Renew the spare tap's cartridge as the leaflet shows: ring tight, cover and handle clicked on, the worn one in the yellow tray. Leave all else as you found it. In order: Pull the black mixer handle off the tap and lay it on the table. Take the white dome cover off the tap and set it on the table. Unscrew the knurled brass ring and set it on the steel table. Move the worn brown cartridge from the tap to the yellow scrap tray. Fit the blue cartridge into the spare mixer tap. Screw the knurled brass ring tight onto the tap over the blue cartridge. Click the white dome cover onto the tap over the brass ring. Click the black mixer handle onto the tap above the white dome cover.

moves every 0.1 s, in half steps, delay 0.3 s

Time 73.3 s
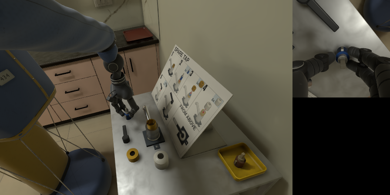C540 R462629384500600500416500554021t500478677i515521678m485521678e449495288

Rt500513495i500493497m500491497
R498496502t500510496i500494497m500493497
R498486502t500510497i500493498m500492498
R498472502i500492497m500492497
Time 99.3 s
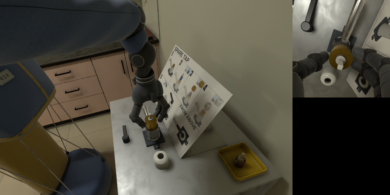C540 R492611353500600500581500559046t500463677i515531678m485532678e437495265

R496496502500400500500
R496496502500402500500e497480510
R498498502500406500500e500496502
R498496500500408500500
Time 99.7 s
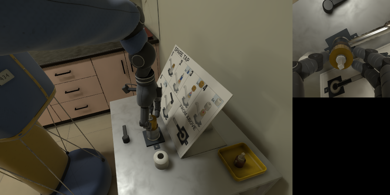C540 R492611353500600500520500598046t500465677i515534678m485533678e436491266

R498498502500406500500
R498496502502404500500e497486508
R498496504502402500500
R498496502500400500500e497480512
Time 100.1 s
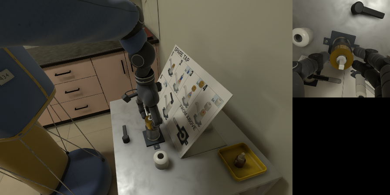C540 R492610353500600500452500588046t500465677i515534678m485534678e435488268

R498498502500400500500
R498498502500400500500e495480512
R498498502502400500500
R498496500502402500500e495478512
